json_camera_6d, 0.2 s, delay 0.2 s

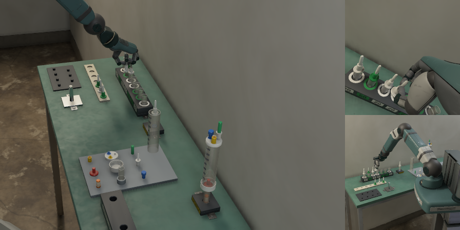R -174 -189 1819, -5 72 70, 98 -10 18, 0, tips 17 36 106, 19 54 108, 6 45 63. Base. Camera 980, 6 -83 -56
{"arm": {"position": [-0.174, -0.189, 1.819], "rotation": [-0.192, -0.691, 0.697, 0.980, -0.095, 0.175], "gripper": 0.000, "thumb": [0.017, 0.036, 0.106], "index": [0.019, 0.054, 0.108], "middle": [0.006, 0.045, 0.063]}, "base": [0.000, 0.000, 0.000]}

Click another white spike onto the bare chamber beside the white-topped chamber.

{"arm": {"position": [-0.144, -0.171, 1.813], "rotation": [-0.160, -0.691, 0.705, 0.986, -0.084, 0.141], "gripper": 0.000, "thumb": [0.019, 0.041, 0.104], "index": [0.019, 0.048, 0.105], "middle": [0.006, 0.045, 0.063]}, "base": [0.000, 0.000, 0.000]}
